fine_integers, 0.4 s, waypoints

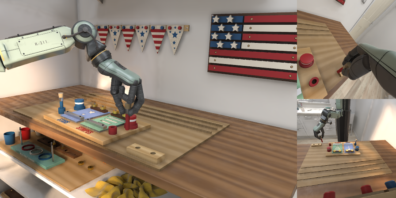R 506 -70 139, 1 -2 -100, 81 -59 2, 10, tips 19 42 148, 31 72 150, 8 70 150, -14 51 67. Base. Camera 192 -825 380, 45 86 -24, 89 -45 2
50649,-7014,13875,27786,14146,42,1006,1928,4174,14815,3052,7196,14950,836,6984,14968,-1354,5141,6740,0,0,0

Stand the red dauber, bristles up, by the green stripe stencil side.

49141,495,13664,27921,14258,11,0,2039,4869,14642,2956,6740,14801,752,6716,14851,-1349,5056,6796,-37,-1,0
